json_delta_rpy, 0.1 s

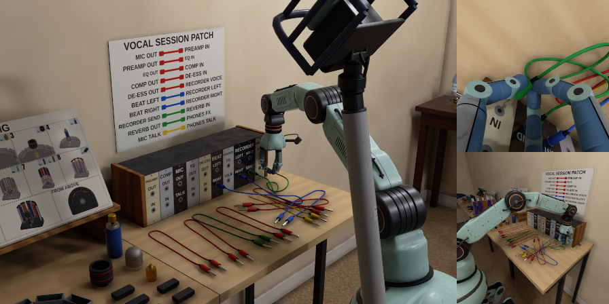R 565 -252 55, 0 0 -100, -24 97 0, 6, tips 0 -16 146, 6 6 143, -6 5 144. Base. Camera -597 1187 782, 65 -68 -33, -72 -69 0

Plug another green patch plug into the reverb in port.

{"arm": {"position": {"x": 2.7, "y": -0.1, "z": -0.1}, "grip": 0.06}}
